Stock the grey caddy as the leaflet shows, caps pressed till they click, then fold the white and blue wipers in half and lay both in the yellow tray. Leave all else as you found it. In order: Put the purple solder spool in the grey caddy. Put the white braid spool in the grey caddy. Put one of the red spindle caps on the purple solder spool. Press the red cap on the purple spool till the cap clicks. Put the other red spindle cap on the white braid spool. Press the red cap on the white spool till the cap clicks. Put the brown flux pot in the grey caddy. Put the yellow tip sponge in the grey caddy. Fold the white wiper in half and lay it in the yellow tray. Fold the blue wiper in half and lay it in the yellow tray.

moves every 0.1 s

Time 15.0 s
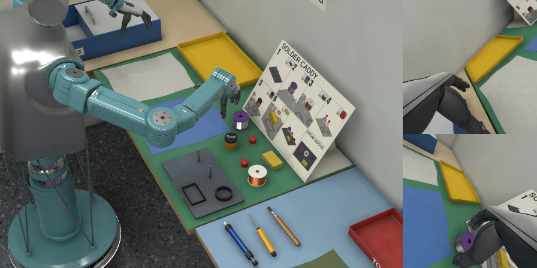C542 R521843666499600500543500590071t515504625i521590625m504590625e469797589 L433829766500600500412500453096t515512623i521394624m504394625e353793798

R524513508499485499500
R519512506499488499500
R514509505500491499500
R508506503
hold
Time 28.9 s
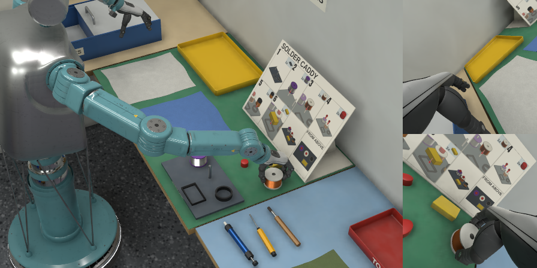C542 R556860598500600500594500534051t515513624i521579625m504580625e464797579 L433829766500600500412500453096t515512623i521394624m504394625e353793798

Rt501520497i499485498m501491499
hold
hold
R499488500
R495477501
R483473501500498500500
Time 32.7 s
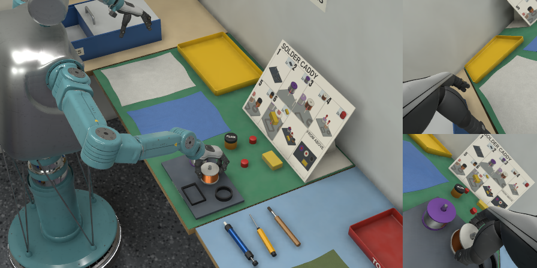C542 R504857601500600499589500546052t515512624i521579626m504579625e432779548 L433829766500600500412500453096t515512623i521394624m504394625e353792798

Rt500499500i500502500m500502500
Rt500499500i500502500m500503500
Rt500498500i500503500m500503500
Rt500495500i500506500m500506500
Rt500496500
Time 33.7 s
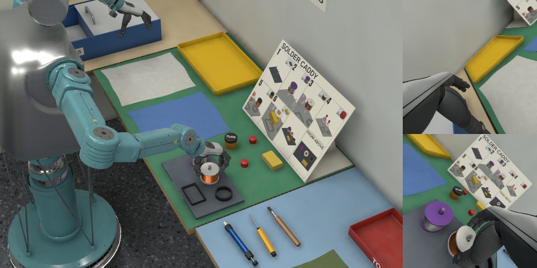C542 R505853601500600499589501546068t515505625i521589626m504588626e431779548 L433829766500600500412500453096t515512623i521394624m504394625e353792798

R509465511t500511500i500491500m500488500
R517471521t500511500i500491500m500488500
R526486531t500509500i500490500m500495500
R531499538t500503500i500495500m500496500
R532505540t500503500i500496500
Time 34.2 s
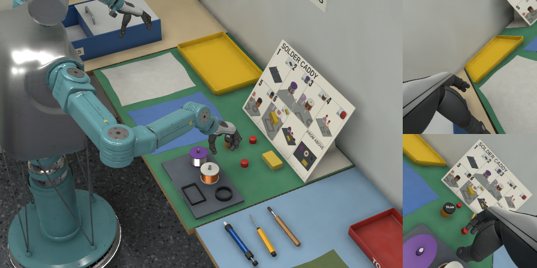C542 R516843616499600499589501546043t515518625i521576626m504575626e441783553 L433829766500600500412500453096t515512623i521394624m504394625e353792798

R532506540i500496499m500497499
R532507539t500508499i500493499m500497499e535515532
R532507539t500501500i500500499m500501500e533512535
R532507539500500499500i500502500m500501500
R530509537
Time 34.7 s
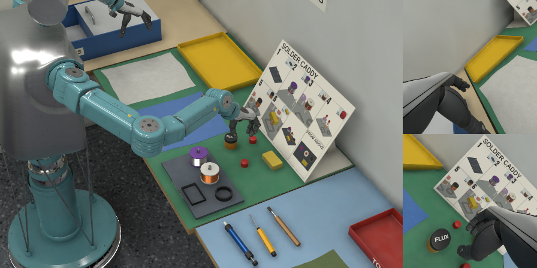C542 R532846635499600499589501546037t515521624i521573625m504574625e460791572 L433829766500600501412500453096t515512623i521394624m504394625e352792798

R528511534t500498500
R522514527
R514516518
R507514508
R503508502
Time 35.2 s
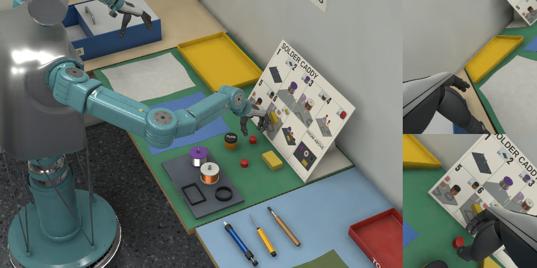C542 R542854647499600499589501546040t515519624i521574625m504574625e468797586 L433829766500600500412500453096t515512623i521394624m504394625e353792798

R501502500
hold
hold
R499508500
R499517501
R499520501
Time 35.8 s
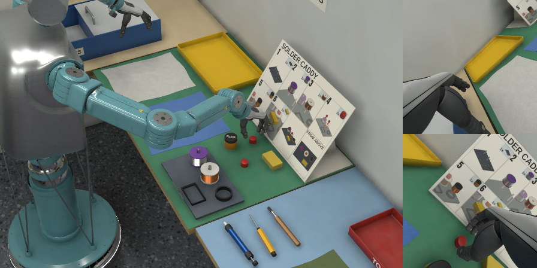C542 R542857648500600499589500546040t515519624i521574625m504574625e468798587 L433829766500600500412500453096t515512623i521394624m504394625e352792798

R500516500
R500509500
hold
hold
Rt500503500i500498500m500498500
Rt500506500i500495500m500496500
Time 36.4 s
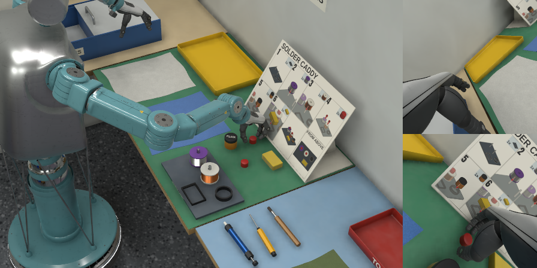C542 R542862648500600499589500546039t515520624i521574625m504574625e468800588 L433829766500600500412500453096t515512623i521394624m504394625e352792798

Rm500496500
Rt500505500i500495500m500496500
Rt500504500i500495500m500496500
Rt500504500i500495500m500496500
Rt500504500i500495500m500496500
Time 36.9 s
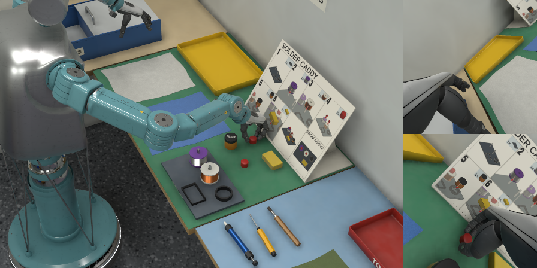C542 R542862648500600499589500546025t515527625i521566625m504568625e468800588 L433829766500600500412500453096t515512623i521394624m504394625e352792798

Rt500505500i500495500m500496500
Rt499500500i500497500m500496500
Rt500503499m500499500
Rt501511497i499494498m500498499
Rt502519494i499490496m500496498
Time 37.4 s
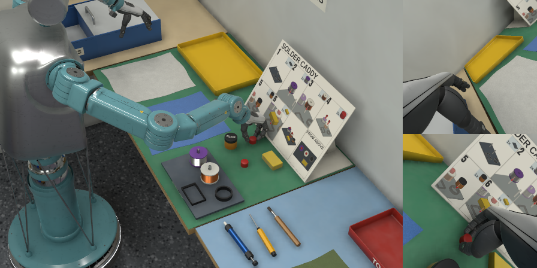C542 R542861648500600499589500546020t515529625i521562626m504565625e468800588 L433829766500600500412500453096t515512623i521394624m504394625e352792798

Rt502520494i499488496m500495498
Rt501520494i499488496m501493498
Rt501519494
Rm501493497
hold
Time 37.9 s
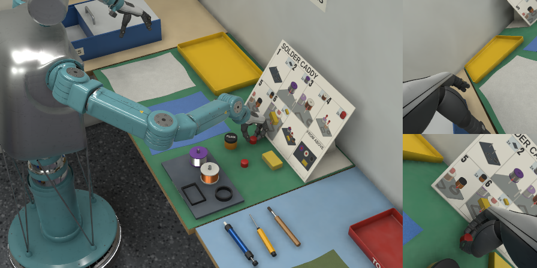C542 R542862648500600499589500546017t515531624i521562625m504565625e468800588 L433829766500600500412500453096t515512623i521394624m504394625e352792798

R500499500
R500488500
R498476498
R488468493e496483482
R478467488
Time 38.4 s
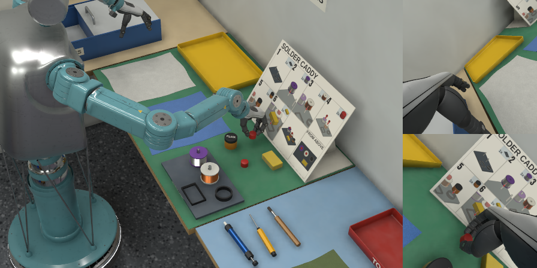C542 R540853647500600500589500546017t515531624i521562625m504565625e467796584 L433830766500600500412500453096t515512623i521394624m504394625e353792798

R467475481
R459485476
R455492474
R454493474
R454493474
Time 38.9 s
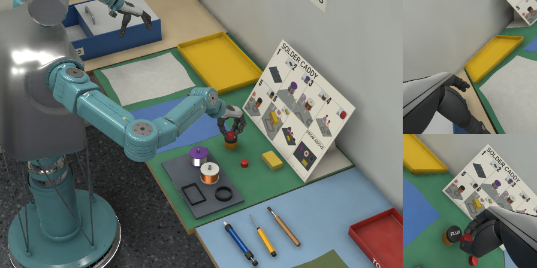C542 R519844634501600499589500546017t515531624i521562625m504565625e454789564 L433829766500600500412500453096t515512623i521394624m504394625e353793798

R455494475
R458494476
R461495478
R468498482
R477500487
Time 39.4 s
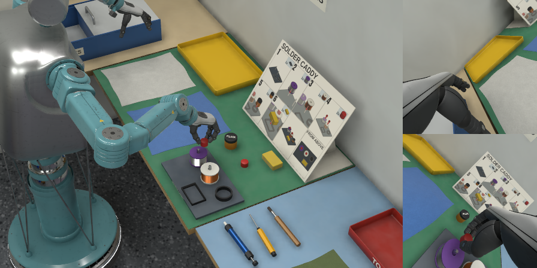C542 R499842623501600499589500546017t515531624i521562625m504565625e437781551 L433829766500600500412500453096t515512623i521394624m504394625e353793798

R488501493
hold
hold
hold
R500506500
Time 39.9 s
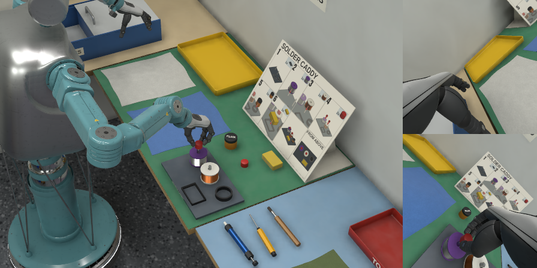C542 R495842621500600499589500546017t515531624i521562625m504565625e434779549 L433829766500600500412500453096t515512623i521394624m504394625e353793798

R500512500
R500515500
R500513500
R500508500
hold
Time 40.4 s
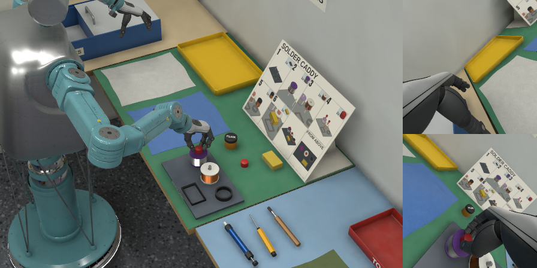C542 R494848621500600499589500546017t516531624i521562625m504565625e435780550 L433829766500600500412500453096t515512623i521394624m504394625e353793798

hold
Rt500514496i500491497m500495498
Rt500505499i500497499m500498499
Rt500499500i500501500m500501500
Rt500499500
Rt500499500i500502500m500502500
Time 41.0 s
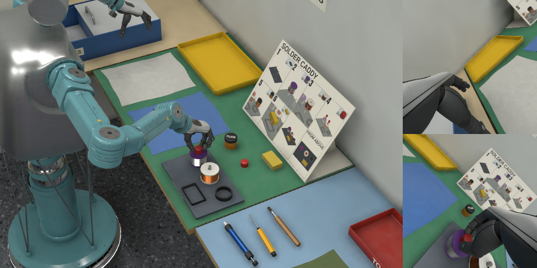C542 R495848621500600499589500546021t516529625i521563625m504566625e435780550 L433829766500600500412500453096t515512623i521394624m504394625e353793798

Rt500498500i500502500m500503500
Rt500495500i500507500m500505500
Rt500494499
Rt500496500m500502500
R500500500t500499500
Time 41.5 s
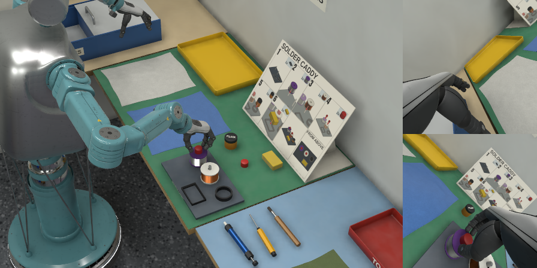C542 R495848621500600499589500546033t515523624i521570625m504571625e435780550 L433829766500600500412500453096t515512623i521394624m504394625e353793798

R500499500
R500495499
R500491499
R500489499
R500490499
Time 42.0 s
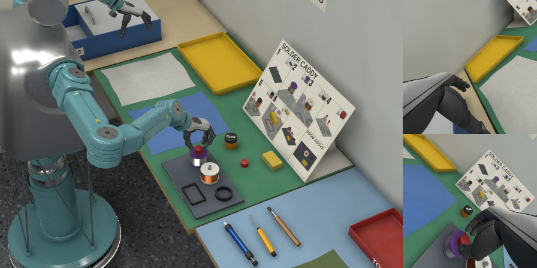C542 R495844620500600499589500546032t515523624i521570625m504571625e434780549 L433829766500600500412500453096t515512623i521394624m504394625e353793798

R501494499
hold
hold
Rt500503500i500497500m500498500
Rt500505500i500495500m500496500
Rt500505500m500496500
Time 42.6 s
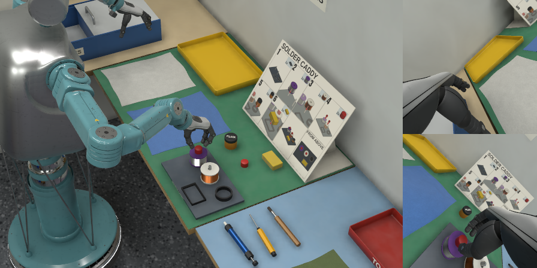C542 R495843620500600499589500546026t516527624i521567625m504568625e434779549 L433829766500600500412500453096t515512623i521394624m504394625e353793798

Rt500505500i500495500m500496500
Rt500504500i500495500m500496500
Rt500504500i500495500m500496500
Rt499504500i500495500m500496500
Rt499504500i500495500m500496500
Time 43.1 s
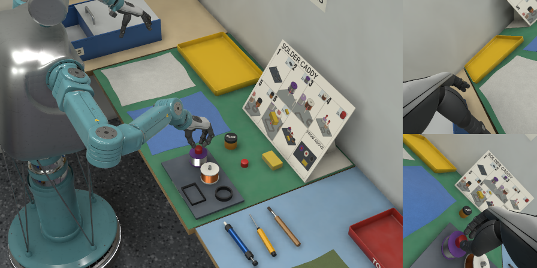C542 R495843620500600499589500546013t515533624i521560626m504562625e434779549 L433829766500600500412500453096t515512623i521394624m504394625e353793798

Rt500504500i500495500m500496500
Rt500504500i500495500m500496500
Rt500505500i500494500m500496500
Rt500505500i500494500m500496500
Rt500505500m500495500
